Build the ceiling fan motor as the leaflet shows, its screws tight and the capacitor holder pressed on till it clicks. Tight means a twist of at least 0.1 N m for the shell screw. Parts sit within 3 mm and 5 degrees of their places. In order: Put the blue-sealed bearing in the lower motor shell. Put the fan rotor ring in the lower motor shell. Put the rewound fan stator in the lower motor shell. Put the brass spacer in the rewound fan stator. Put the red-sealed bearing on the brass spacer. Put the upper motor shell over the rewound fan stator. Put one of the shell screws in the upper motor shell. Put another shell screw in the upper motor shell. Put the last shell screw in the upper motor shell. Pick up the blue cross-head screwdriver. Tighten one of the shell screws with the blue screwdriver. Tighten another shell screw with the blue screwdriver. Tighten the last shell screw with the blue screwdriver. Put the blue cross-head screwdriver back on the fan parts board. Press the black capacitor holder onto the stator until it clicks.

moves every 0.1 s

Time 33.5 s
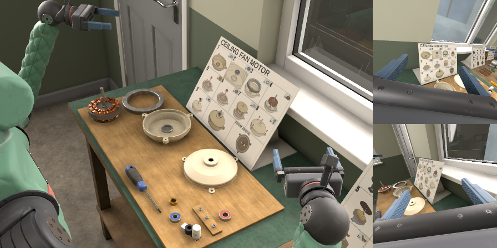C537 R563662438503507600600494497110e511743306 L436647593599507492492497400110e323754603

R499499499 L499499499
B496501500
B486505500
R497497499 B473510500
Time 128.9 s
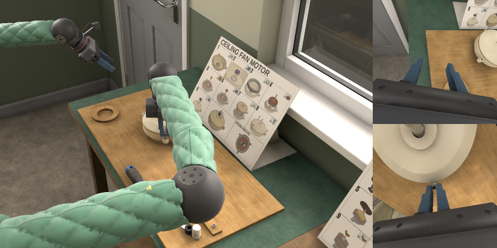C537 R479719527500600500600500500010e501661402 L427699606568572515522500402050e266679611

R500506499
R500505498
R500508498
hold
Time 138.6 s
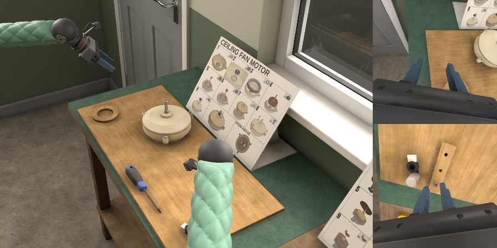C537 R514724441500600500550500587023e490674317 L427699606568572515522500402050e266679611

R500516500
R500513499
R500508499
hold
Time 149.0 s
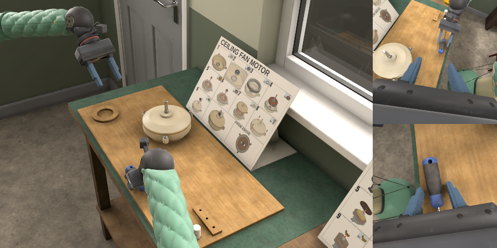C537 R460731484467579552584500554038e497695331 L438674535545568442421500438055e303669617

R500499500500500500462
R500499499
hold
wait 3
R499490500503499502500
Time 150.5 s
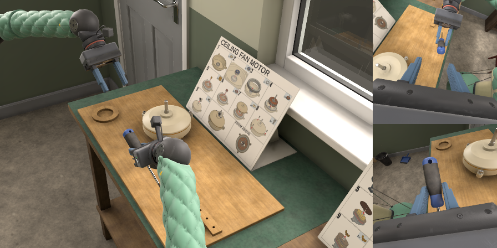C537 R460704492448549570581501559031e495703330 L444672524545568442421500438055e316665616

R501461517515498510500e503520518 L512493475
R500466514513498508500e503519518 L508494480500499500500
R500476509509498506500 L505496487
R499486505 L502497494
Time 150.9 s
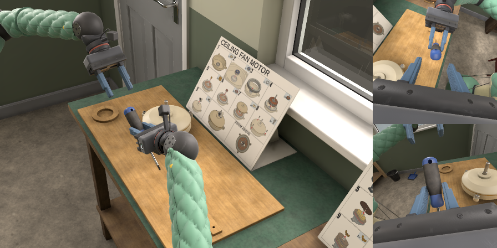C537 R461689498440526576578499562031e496709336 L450670514545568443422500438055e324661615

hold
hold
hold
L504505494500500499500
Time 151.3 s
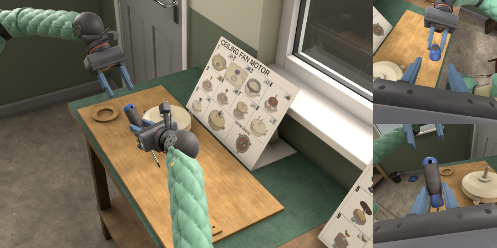C537 R461688499440525576578499562031e496709336 L450670513546568442422500438055e324661615

L508511488
L511515483
L512517481499499499500
L512518482
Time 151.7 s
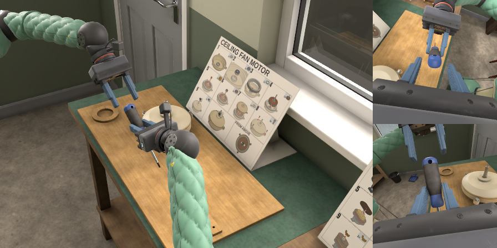C537 R461688499440525576578500562031e497710337 L454675508546567442422500438055e331662614

L511517484
L510515486e521503496
L508512488e516500497
L504506493e511502498
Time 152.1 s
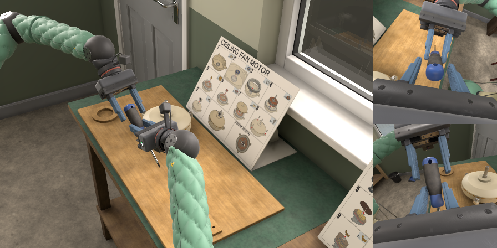C537 R461688499440525576578500562031e496709336 L459683501547567442422500437055e338662613

L501501497
hold
L499499500500500500460
L499499499500500500460
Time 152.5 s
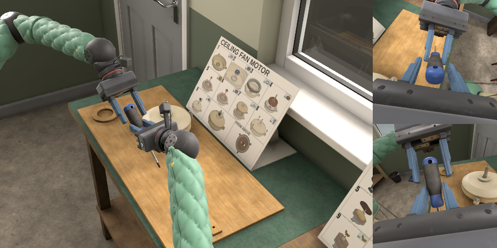C537 R461688499440525576578500562031e496709336 L460684501547567442422500437055e339663613

L499498499500500500460
L498498499501500500460
L498498500500500500490
L499499500500500500490
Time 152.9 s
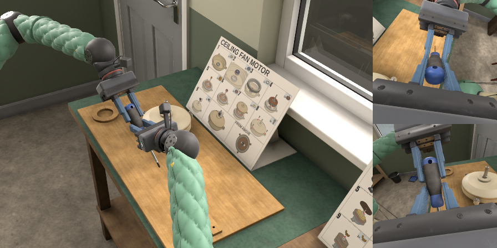C537 R461688499440524576578499562031e496709336 L460684500547567443422501437032e339663613

L499498500500500500490
hold
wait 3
R499499499500500500521
hold
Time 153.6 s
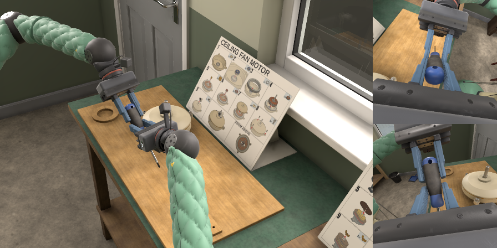C537 R461688499440525576578500562034e496709336 L460684500547567442422500437032e339663613

hold
hold
hold
hold
R505497493500501500500
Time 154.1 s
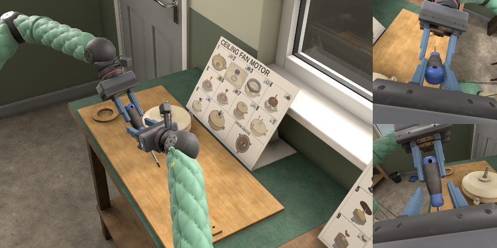C537 R461688499440525576578500562052e496709336 L460684501547567442422500437032e339662613

R512494484499502499500
R521491473497504498500
R526490469496505497500 L499497499501500500500
R527495481496505497500 L499492501504499504500
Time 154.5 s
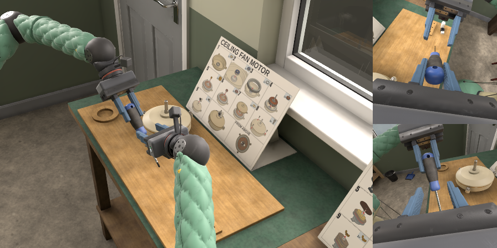C537 R471685488445530578582500557052e493705326 L460683501546568443422500437032e339662613

R523502500496504498500 L501486505508497508500
R517509516497503498500 L506484511511496510500
R512512524497503498500 L510486516512496512500
R510513528497504498500 L514489520513496513500
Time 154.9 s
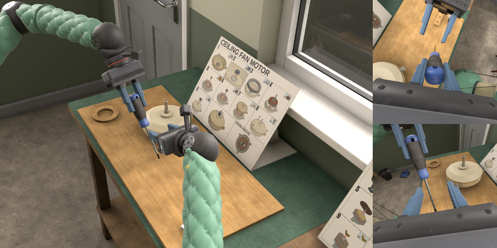C537 R479689495450535579585500553052e495704329 L463678506536583458426498433032e345652609

R510512527497504498500e509497526 L516492522514495513500e527472483
R510512527497503497500 L517493524514495513500e529473481
R510511526498503497500 L517492525514496513500e530476480
R509510524498503498500 L518493526514496514500e532478479
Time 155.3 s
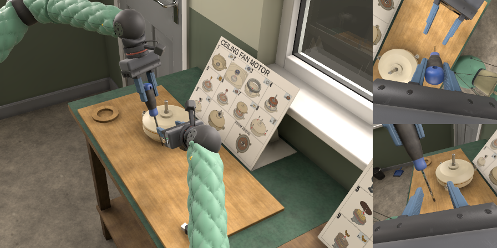C537 R483695506454539580587499550052e498703339 L471675516521595477431498428032e356640601

R507508519498503499500 L518494525514495513500
R503504511 L518495525514495513500
L516499523513495513500
L511507517510497509500
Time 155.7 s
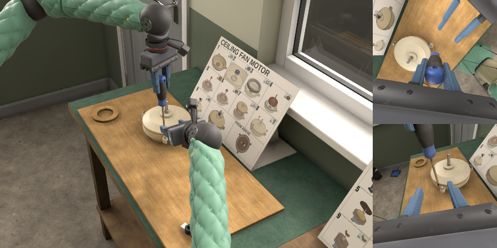C537 R485697510456540580588500548052e500702343 L479675526502600497436499423032e367631592

L505514509506499504500
L501511505
hold
hold
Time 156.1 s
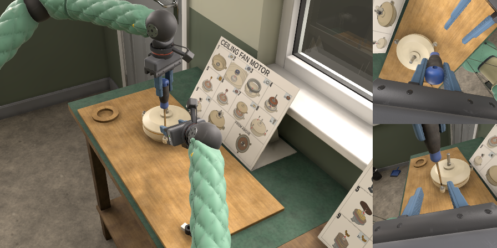C537 R485697510456541580588500548052e500702343 L480679528500600500436500423032e370631591

hold
L499499500500479500500e504495495
L499499501500458500500
L498498501500451500500
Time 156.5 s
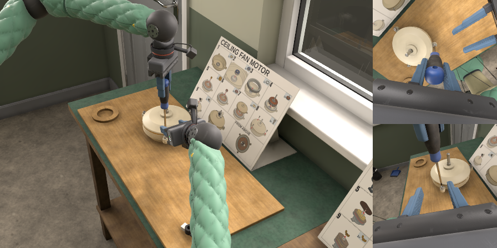C537 R485697510456540580588500548052e500702343 L480679528500600500463500407032e369628590

L498498501500451500500e502488492
L498498501500450500500
L498497501500450500500
L499498501500450500500e502486491
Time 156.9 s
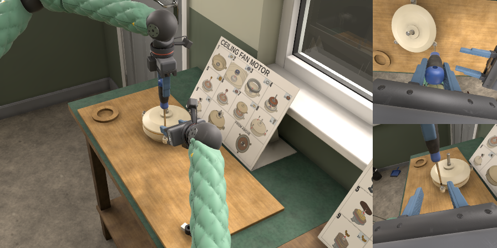C537 R485697510456540580588500548052e500702343 L480679528500600500544500410032e367622587

L498498500500450500500
L498498500500451500500
L498499501500449500500e502486489
L498498501500449500500
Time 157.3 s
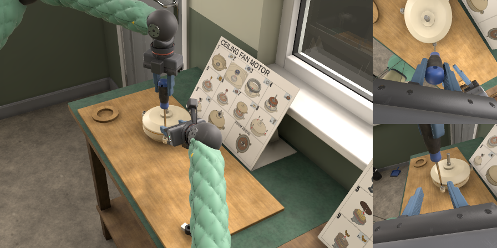C537 R485697510456540580588500548052e500702343 L480679528499600500593500464032e366614583

L498498500500450500500
L498498500501451500500e503484485
L498498500501453500500
L498498500500470500500
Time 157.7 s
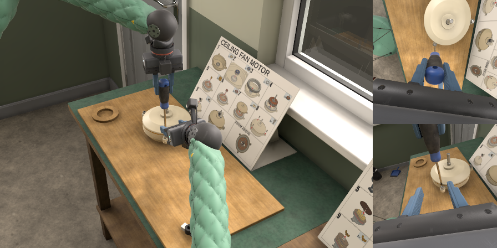C537 R485697510456540580588500548052e500702343 L480679528500600500597500526032e364605577

L498498501500489500500
hold
hold
hold
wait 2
